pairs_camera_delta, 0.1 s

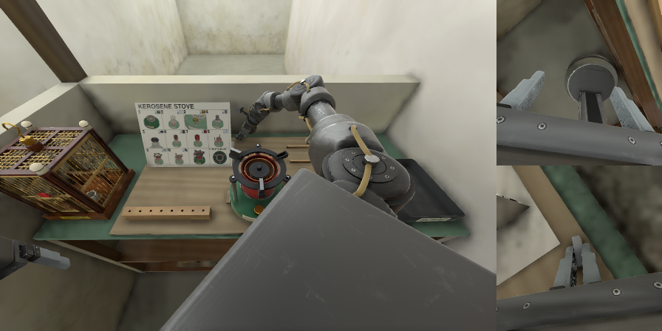R -49 -171 952, -50 41 76, 36 -70 61, 9. L -418 227 314, 0 66 75, 72 -53 46, 97. Base. Head -49 49. Camera 646, 0 -66 -75

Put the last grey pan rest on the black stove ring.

R: position x=+1 y=-5 z=-5 rotation rx=+0.0 ry=+0.1 rz=+0.0 grip=-9 | L: position x=+0 y=+0 z=+0 | base forward=+0 left=+0 turn_left=+0.0 | head pan=+0.1 tilt=+0.0
